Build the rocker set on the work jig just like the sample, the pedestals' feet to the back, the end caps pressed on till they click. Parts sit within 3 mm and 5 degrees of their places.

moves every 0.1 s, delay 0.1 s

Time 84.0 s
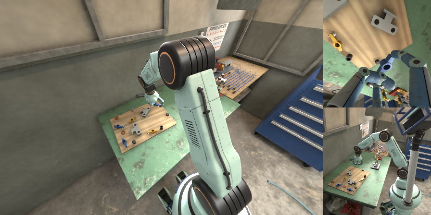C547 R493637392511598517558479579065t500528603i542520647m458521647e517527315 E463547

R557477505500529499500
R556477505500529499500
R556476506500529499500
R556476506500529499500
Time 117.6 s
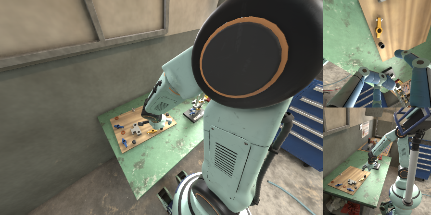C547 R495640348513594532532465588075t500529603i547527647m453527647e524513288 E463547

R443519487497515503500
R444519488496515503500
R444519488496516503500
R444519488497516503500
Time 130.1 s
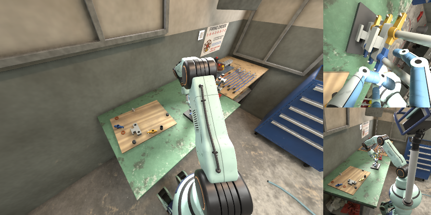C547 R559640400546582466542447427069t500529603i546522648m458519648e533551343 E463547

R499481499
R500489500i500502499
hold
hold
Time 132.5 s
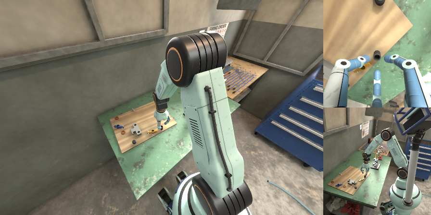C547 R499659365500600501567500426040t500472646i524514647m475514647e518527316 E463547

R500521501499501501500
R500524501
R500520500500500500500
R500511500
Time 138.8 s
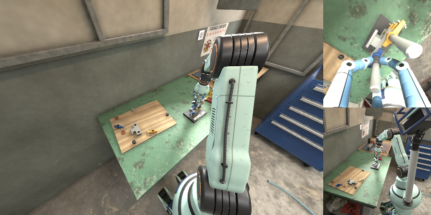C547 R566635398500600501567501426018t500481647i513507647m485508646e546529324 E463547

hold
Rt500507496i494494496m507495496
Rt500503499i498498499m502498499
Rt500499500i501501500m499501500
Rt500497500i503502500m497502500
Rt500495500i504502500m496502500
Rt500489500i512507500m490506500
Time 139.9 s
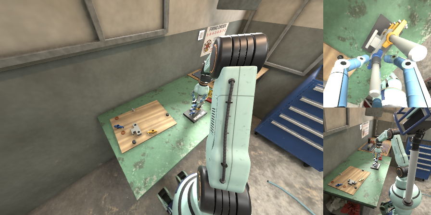C547 R565635398500600501567501426040t500471647i524514647m476514647e546529324 E463547

hold
hold
R494489506i499500500
R486480512
R472484518501499500500
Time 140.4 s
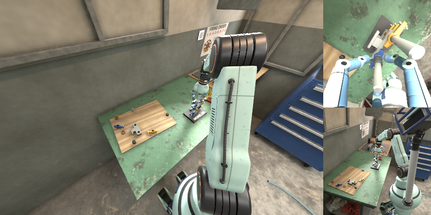C547 R564632400500600501567501426040t500472647i524514647m476514647e546529324 E463547

R459493522501498500500
R449504520501497500500
R443513517501496501500
R441516515501496501500
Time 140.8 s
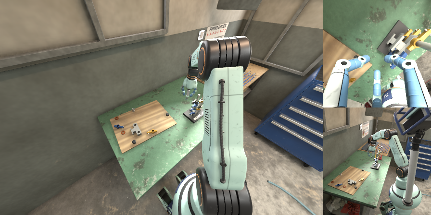C547 R545631408500600502569501428040t500472647i524514647m476514647e540532327 E463547

R440516514502496501500
R440516513502496501500
R440516512501496501500
R440516509501496502500
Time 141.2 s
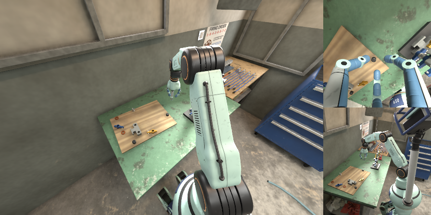C547 R518638414499600504574503433040t500472647i524514647m476514647e529538332 E463547

R440517506502497502500
R440517503502497502500
R439516500502496501500
R439516498502496501500
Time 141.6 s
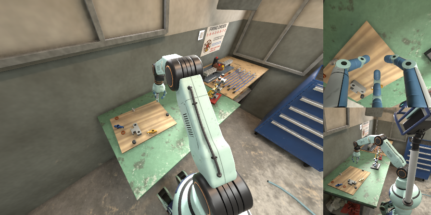C547 R491645416497600505577505437040t500472647i524514647m476514647e518547337 E463547

R439516495501496502500
R440516493501496502500
R440517492502496502500
R441516493502496501500
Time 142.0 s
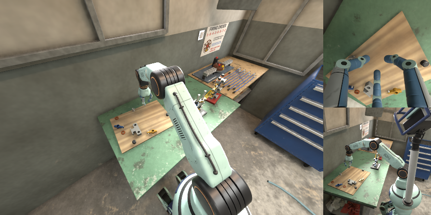C547 R464652414495600507581508442040t500472647i524514647m476514647e505557338 E463547

R444515493501496501500
R455512494501497502500
R469508496
R485504498501499501500
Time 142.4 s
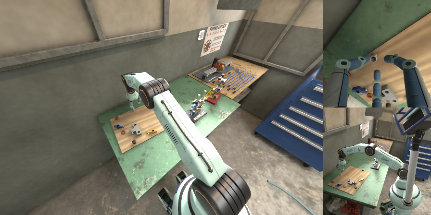C547 R442658411494599508583510446040t500472647i524514647m476514647e494569338 E463547

hold
hold
hold
R500511499499500500500
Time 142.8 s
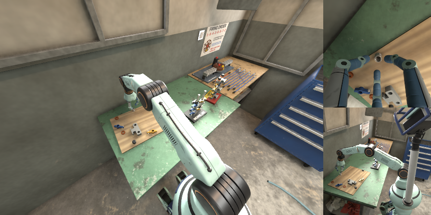C547 R440659411493599509584510446040t500472647i524514647m476514647e492571338 E463547

R500521497
R500524498
R500520499
R500512500
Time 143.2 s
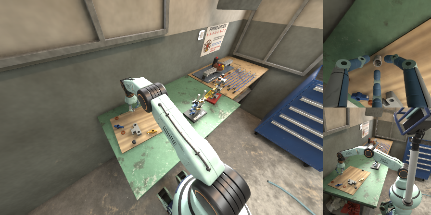C547 R440667410493600508584510446040t500472647i524514647m476514647e492575339 E463547

R500504500
hold
hold
Rt500505500i496497500m504498500
hold
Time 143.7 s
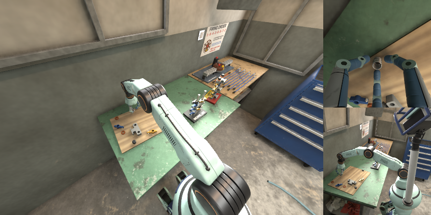C547 R439669410493599508584510446040t500472647i524514647m476514647e491576339 E463547

Rt500505500i495497500m504498500
Rt500505500i495497500m504498500
Rt500505500i495497500m504498500
Rt500505500i495497500m504498500
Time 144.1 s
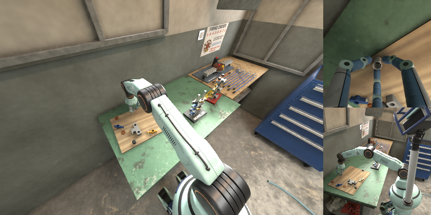C547 R440669410493599508584510446027t500479647i518510647m480511647e491576339 E463547

Rt500505500i495497500m504497500
Rt500505500i495497500m504497500
Rt500501500i498499500m501500500
Rt500504498i495497497m505497497
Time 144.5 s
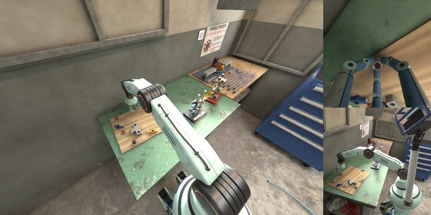C547 R440669410493599508584510446019t500483647i514508648m483509647e491576339 E463547

Rt500507496i491495494m509495495
Rt500509496i488493493m512493494
Rt500508496
R500493500i489494494
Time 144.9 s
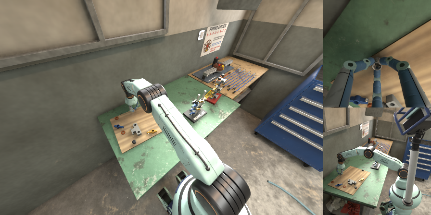C547 R440669410493599508584510446017t500484646i513507646m484509646e491576339 E463547

R500480500
R509471500
R526468500
R541470500
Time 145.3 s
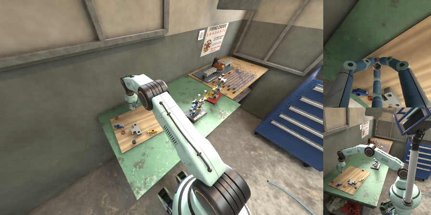C547 R443660410493599508584510446017t500484646i513507646m484509646e493571338 E463547

R551474500
R556478499
R557479499499500500500
R556479500
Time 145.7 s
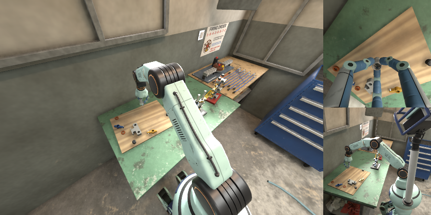C547 R465649410493599508584511446017t500484646i513507646m484509646e504553335 E463547

R557479500
R556479499
R557478500i489496494
R557479500
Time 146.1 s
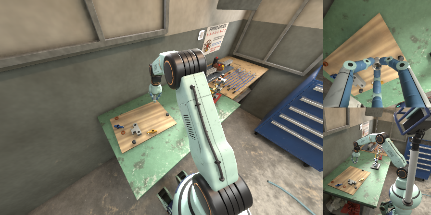C547 R490640410492599508584511446017t500484646i513507646m484509646e517540331 E463547

R557479500
R556479500
R556479500
R556479500t500506497i492496496m510495495
